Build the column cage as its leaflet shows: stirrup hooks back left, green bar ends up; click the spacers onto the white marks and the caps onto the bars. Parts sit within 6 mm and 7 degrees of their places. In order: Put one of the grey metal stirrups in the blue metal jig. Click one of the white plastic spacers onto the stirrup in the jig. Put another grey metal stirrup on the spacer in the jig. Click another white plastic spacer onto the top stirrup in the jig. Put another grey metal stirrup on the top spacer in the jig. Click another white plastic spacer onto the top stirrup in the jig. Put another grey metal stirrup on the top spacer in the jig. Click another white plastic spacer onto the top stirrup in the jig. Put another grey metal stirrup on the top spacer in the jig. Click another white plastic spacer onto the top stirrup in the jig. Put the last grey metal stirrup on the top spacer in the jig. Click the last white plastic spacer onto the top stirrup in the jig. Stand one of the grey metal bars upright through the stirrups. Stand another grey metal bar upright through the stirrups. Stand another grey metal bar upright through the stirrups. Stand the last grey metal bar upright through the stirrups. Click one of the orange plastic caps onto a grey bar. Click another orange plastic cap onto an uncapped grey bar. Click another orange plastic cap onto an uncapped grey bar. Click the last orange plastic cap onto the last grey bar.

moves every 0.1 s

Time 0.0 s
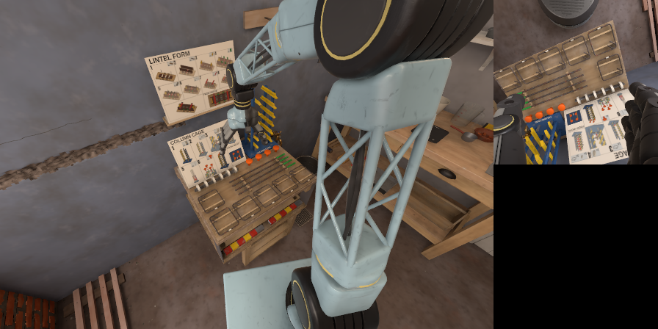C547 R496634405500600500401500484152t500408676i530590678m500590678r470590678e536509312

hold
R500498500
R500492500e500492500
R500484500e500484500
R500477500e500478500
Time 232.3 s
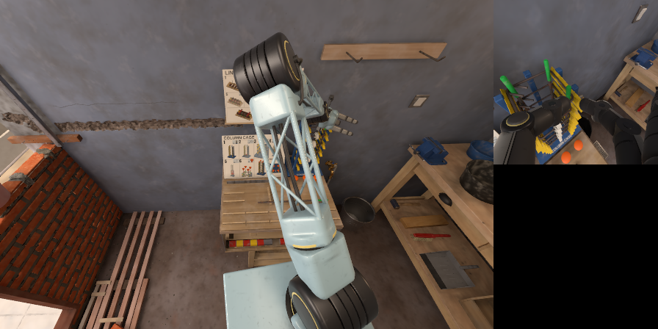C547 R609650469554556563578494438012t500480675i530620661m500516677r470624658e511542356

R501497447487506511500t500505499i500503497m500493498r500498502
R502502448486507512500t500498501i500505495m500505502r500502498
R504509455485507512500t500499501i500503497
R505518466486508513500i500503497e531486491
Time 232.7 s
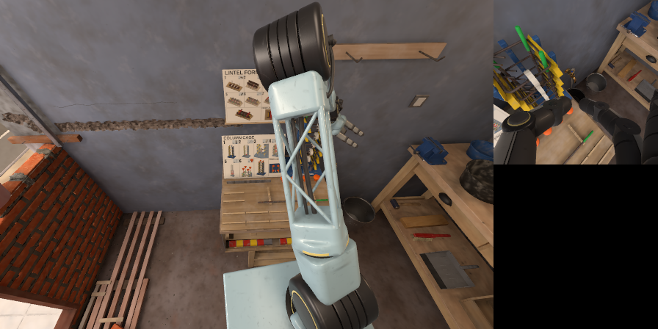C547 R609651449548574546574494433010t500482675i530619662m500515677r470623659e520529344

R508525474487509514500m500502501r500503497
R511531481489510514500i500503497
R512534486490511514500i500503497
R512537489490511514500
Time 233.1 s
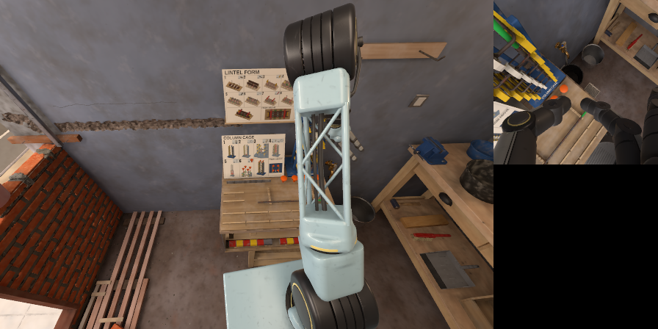C547 R613665438536590525563496422014t500481676i530616665m500517678r470622659e533529348

R511537489490511514500i500505496
R512537489491511514500i500506495
R512537489491511514500
R512537489491510514500i500505496
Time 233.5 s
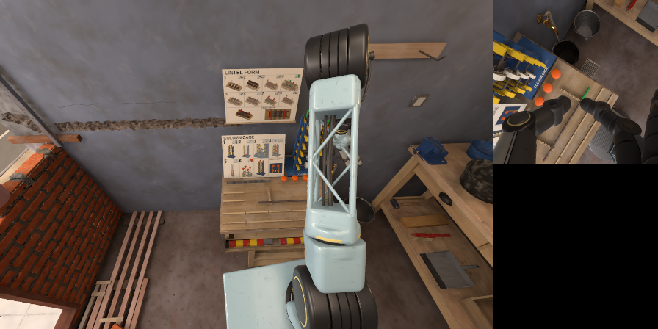C547 R617679434523597510552497415014t500481676i530619662m500517678r470622659e545538358

R511537489492510514500i500505496
R512538488492511514500i500505496e540527520
R512538488492511514500i500503497
R513537488493511515500
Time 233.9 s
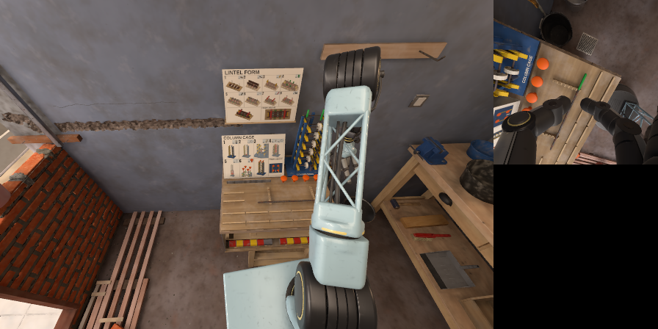C547 R621697429502600495537494407014t500481676i530623658m500517678r470622659e560549367

R512537489493511515500
R512537488493511515500
R512538488493511516500
R512539488494511516500
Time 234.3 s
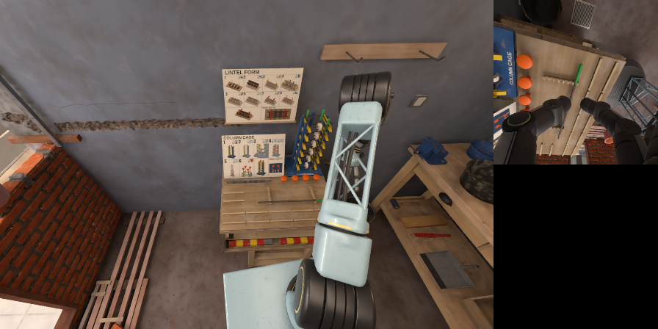C547 R626712423479597486523491403014t500481676i530624657m500517678r470622659e578565373

R513539487494511516500
R512543488494510516500
R510548489494509515500
R505554491496507511500
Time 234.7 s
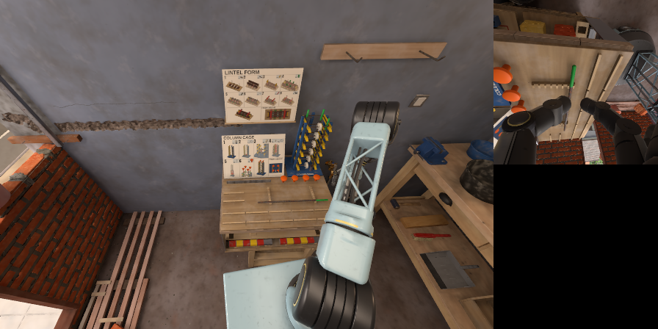C547 R629731419456588482512485402014t500481676i530624657m500517678r470622659e596586376

R500555494498505507500
R496548497500502504500
R497537499
R498521500
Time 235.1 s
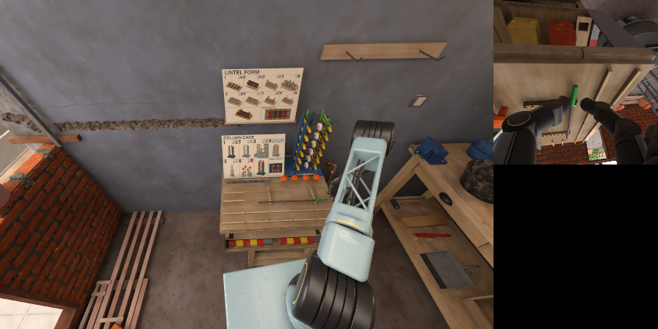C547 R628749418451585482510485402014t500481676i530624657m500517678r470622659e603604378

hold
hold
hold
R495509498
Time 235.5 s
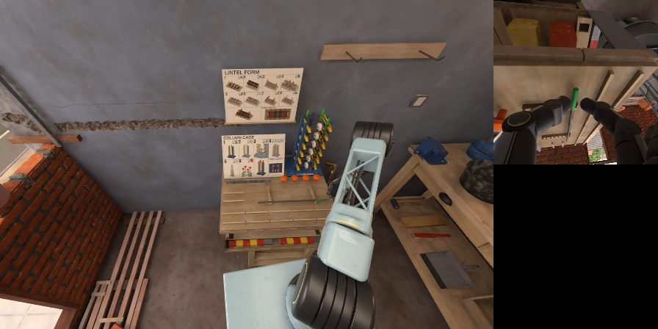C547 R628750418452586482510485402014t500481676i530624657m500517678r470622659e603605378

R490517496
R486521496
R489517497
R493510497
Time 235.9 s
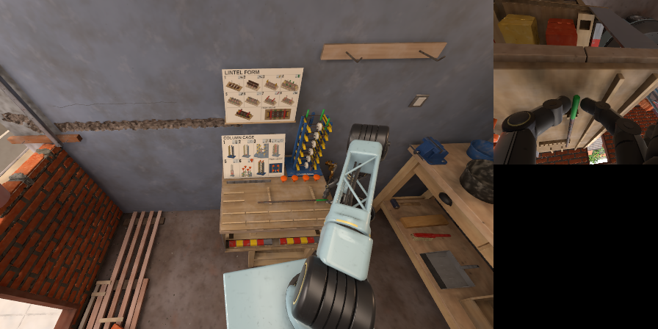C547 R624758416452586482510485402014t500481676i530624657m500517678r470622659e602609379

R499503498
hold
Rt500502500m500498500r500502498
Rt500505500m500495500
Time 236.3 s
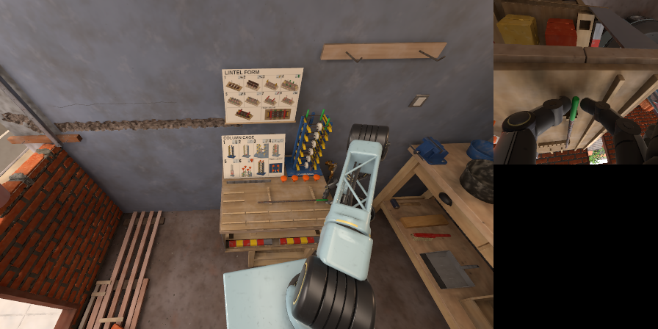C547 R624758416452586482510485402013t500481676i530624657m500517678r470622659e602609379

hold
Rt500502500m500495500
Rm500499500
Rt500513495i500497503m500482492r500501499
Rt500525488i500493506m500465480r500498502
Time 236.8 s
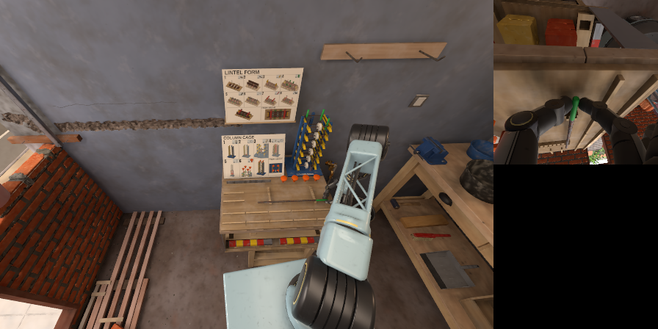C547 R624758416452586482510485402006t500484676i530624657m500513678r470621660e602609379

Rt500533481m500454468r500494505
Ri500492506m500455469r500492506
Rt500532482i500492506m500455469r500492506
Ri500492506r500493505
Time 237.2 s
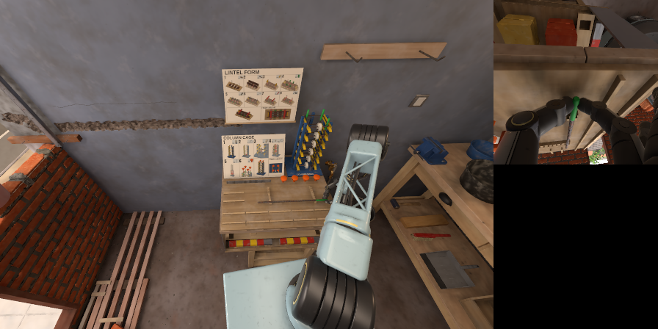C547 R624758416452586482510485402003t500486675i530616664m500512677r470614666e602609379

Ri500492505r500493505
Ri500492505r500494504
R500499500i500492505r500497502
R500497500501500499500i500492505
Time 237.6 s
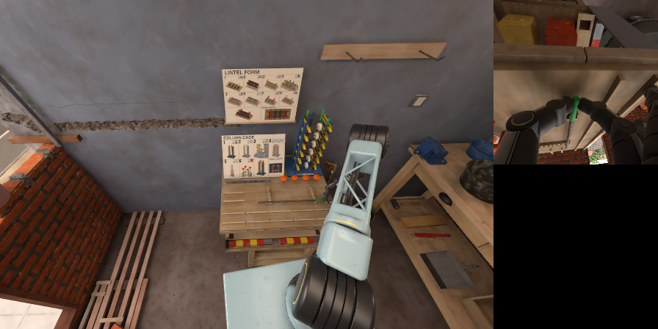C547 R624758416452586482510485402003t500486675i530605671m500512677r470606671e602609379

R500494500501500497500
R499487500501500496500
R497480499501500494500r500499500
R495469499501500491500
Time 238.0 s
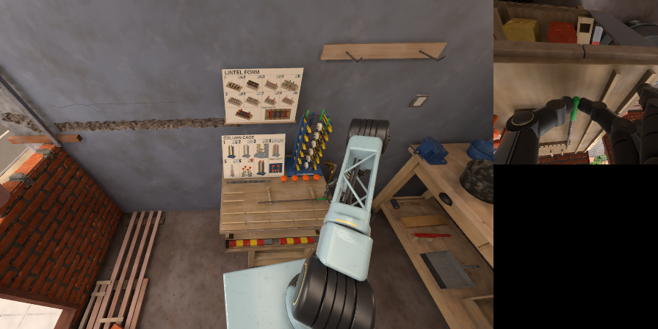C547 R624755416455588484509486401003t500486675i530600675m500512677r470606671e599602379

R492459500501500489500r500498501
R489451500502499487500r500495502
R488447499502499486500
R486445499502499485500r500495502
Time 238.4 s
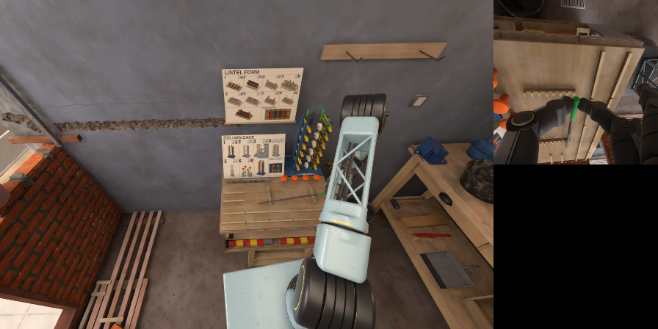C547 R620735415473595487507488401003t500486675i530600675m500512677r470601673e583578378

R484445499502499485500r500495502
R482446499502499485500r500495502
R482448499502499485500e444453482
R481450499502499485500e444458480
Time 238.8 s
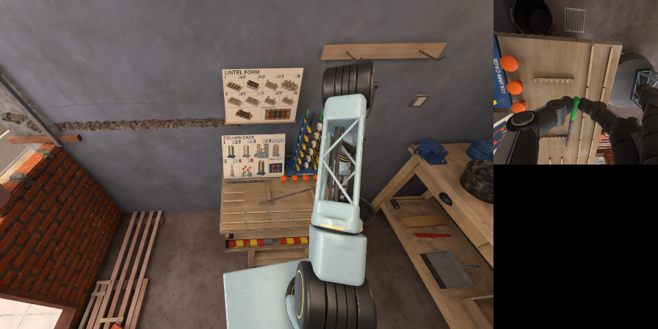C547 R614713415494599491506491401003t500486675i530600675m500512677r470596676e562556372

R480452499502498485500e447461477
R478457499503498486500e450466475
R478461499504497487500
R478465498504497487500
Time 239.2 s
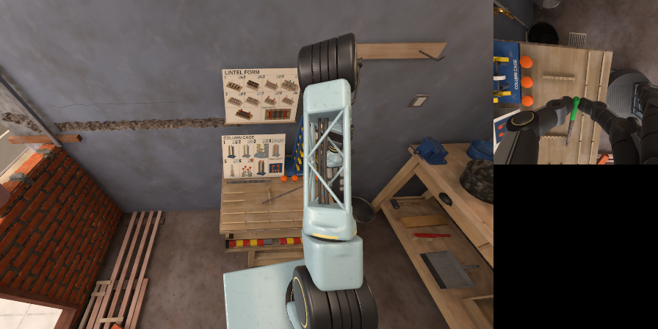C547 R606695415514599497508496400003t500486675i530600675m500512677r470595676e541541361

R478468499504496488500
R477471499504496489500
R479473498504496489500
R479476498504496490500
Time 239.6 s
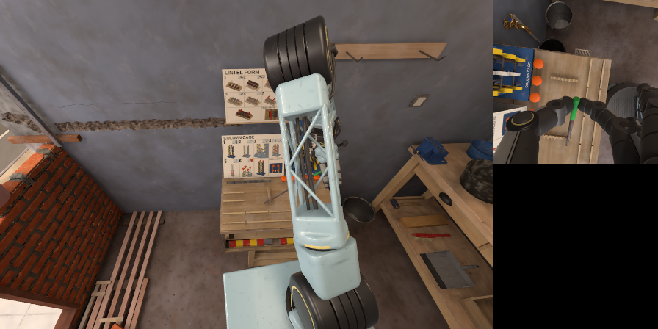C547 R597682414529596504513501401003t500486675i530600675m500512677r470595676e522534351

R478478498504495490500
R478479498504495490500
R477481498503495491500
R476482498503496491500
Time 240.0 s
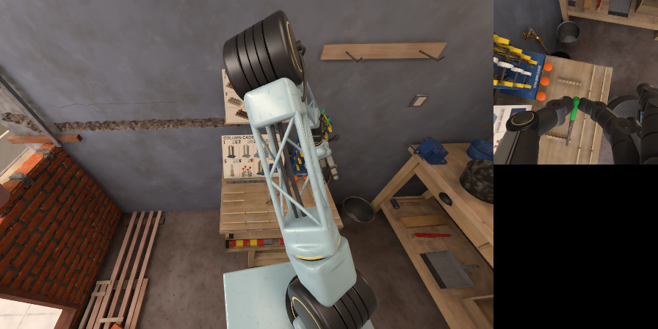C547 R588674413541590513521504402003t500486675i530600675m500512677r470595676e505531341

R476483498503496491500
R475484499503495491500
R474486498503495491500
R474487498503496491500
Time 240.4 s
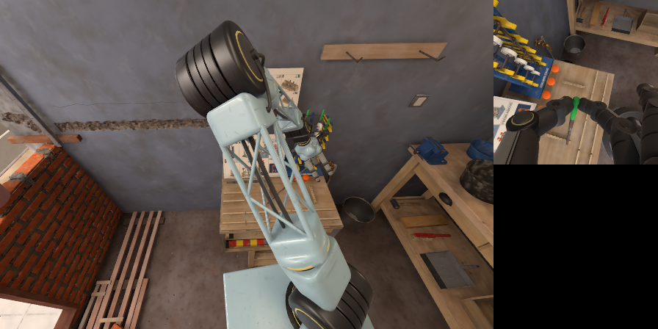C547 R578667413550584520528506404003t500486675i530600675m500512677r470595676e487534331

R472487498503495491500
R469487497503495490500e452519471
R467487497503495490500
R465488498502494489500
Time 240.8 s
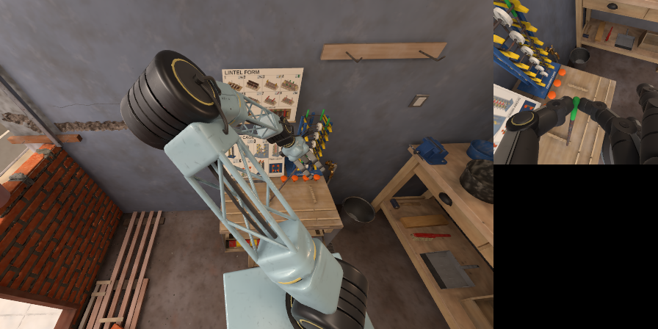C547 R566661412559576527535506407003t500486675i530600675m500512677r470595676e468541319

R462489499502493489500
R459488499502493488500
R456486499503493487500
R455485501503492486500
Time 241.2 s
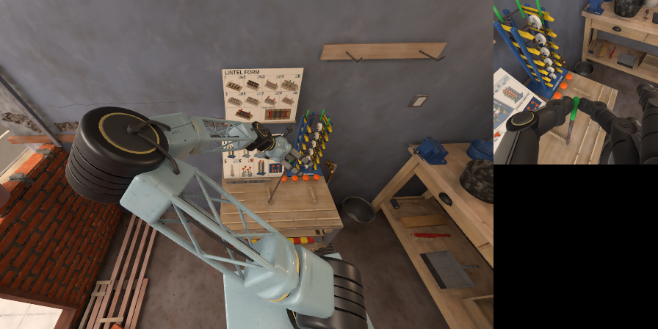C547 R552657412567566535544503410003t500486675i530600675m500512677r470595676e447555302

R459483505502491488500
R468481508501492489500e470539468
R480478511501493492500e478533478
R488476514501493494500e486523487
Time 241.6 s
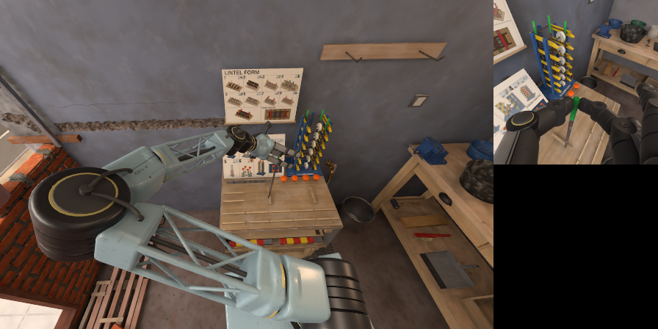C547 R536649414572553545554497416003t500486675i530600675m500512677r470595676e434571288

R498470517500493497500e498504497
R508465520500493498500e508486504
R513461523501493499500
R515458525501493500500
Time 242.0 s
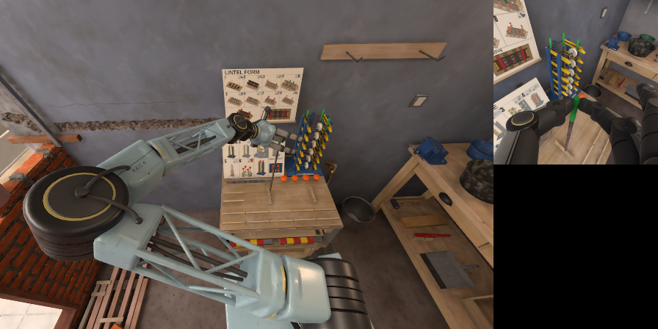C547 R537634423569550553563494423003t500486675i530600675m500512677r470595676e437567289

R516455525500494500500
R517453526501494500500
R517452527501494500500
R516452526501493499500
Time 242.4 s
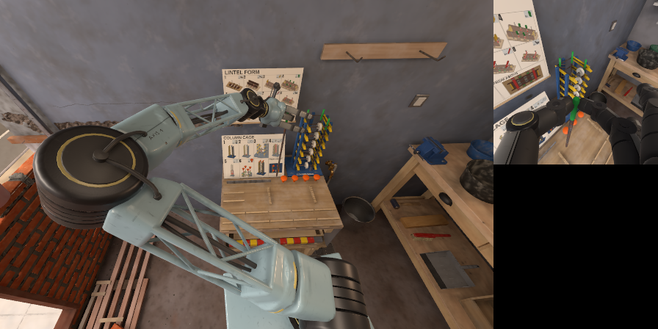C547 R543615434564550558570494428003t500486675i530600675m500512677r470595676e448551294

R516451526501493499500
R515451526501493499500e534466507
R515451525502494499500e534468507
R515452525502495499500
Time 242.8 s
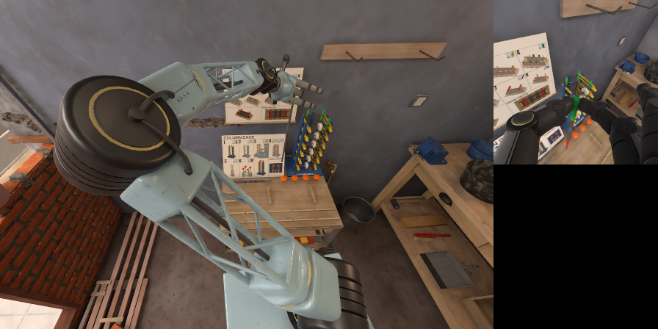C547 R550595445559549564576494435003t500486675i530600675m500512677r470595676e462537298

R515452524502496499500
R514452524502496499500
R515453523
R516455523502498499500
